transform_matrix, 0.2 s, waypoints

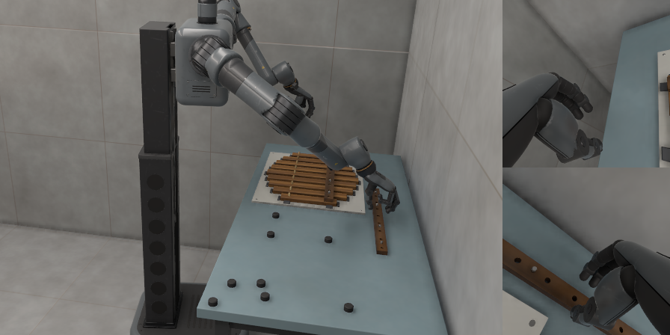R 641 -200 48, 0 0 -100, 99 -16 0, 39, tips 16 19 124, 26 74 125, 6 74 125, -13 40 66. L 432 433 163, 0 -1 -100, -86 -50 1, 40, tips 17 -18 124, 26 -75 124, 6 -75 125, -13 -40 66. Base. Camera 188 -1777 814, 1 93 -38, 100 0 4
right matrix: 0.161 0.987 -0.001 0.641 0.987 -0.161 0.002 -0.200 0.001 -0.001 -1.000 0.048; gripper: 0.039; thumb: 0.016 0.019 0.124; index: 0.026 0.074 0.125; middle: 0.006 0.074 0.125; ring: -0.013 0.040 0.066
left matrix: 0.503 -0.864 -0.005 0.432 -0.864 -0.503 -0.006 0.433 0.003 0.007 -1.000 0.163; gripper: 0.040; thumb: 0.017 -0.018 0.124; index: 0.026 -0.075 0.124; middle: 0.006 -0.075 0.125; ring: -0.013 -0.040 0.066
base: 0.000 0.000 0.000

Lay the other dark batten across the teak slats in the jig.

right matrix: 0.162 0.987 0.002 0.641 0.987 -0.162 0.001 -0.200 0.001 0.002 -1.000 0.028; gripper: 0.038; thumb: 0.017 0.021 0.124; middle: 0.006 0.073 0.125
left matrix: 0.503 -0.864 -0.005 0.432 -0.864 -0.503 -0.006 0.433 0.003 0.007 -1.000 0.164; thumb: 0.016 -0.018 0.124; middle: 0.006 -0.076 0.125; ring: -0.013 -0.040 0.067
